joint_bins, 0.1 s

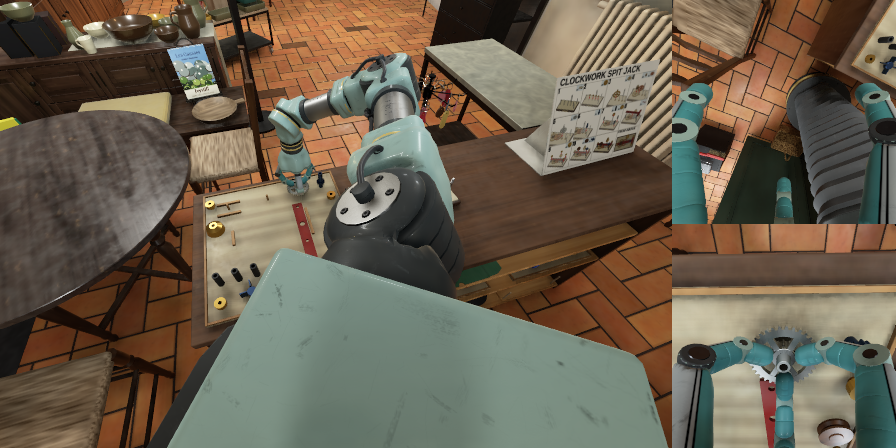R joints 56 81 -85 80 -110 72 -27, 360 -613 34, 0 0 -100, -100 -9 0, 24, tips 0 -20 132, 17 10 132, -17 10 133. L joints 112 20 -93 91 -107 115 -57, 488 56 375, 0 0 -100, 0 -100 0, 142, tips 0 82 147, 71 -41 147, -71 -41 147. Torso joints 387. Base. Head -71 53. Camera 50 -73 654, 19 -57 -80, -95 -33 0

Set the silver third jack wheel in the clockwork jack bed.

128 128 128 128 128 128 128 40 128 131 128 126 127 128 130 127 128 128 128 128 128 128 128 128 255 128 128 128 128 128 128 128 128 128 128 128 128 128 128 128
